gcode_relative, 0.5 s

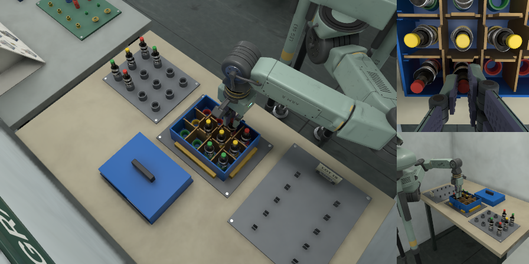R 547 -120 98, 0 0 -100, -13 -99 0, 11. Base. Camera 973 79 890, -38 -29 -88, -57 82 -2

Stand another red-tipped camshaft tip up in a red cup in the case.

G91 G1 X0.0 Y0.0 Z-0.3 A0.0 B0.0 C0.0 S21.6
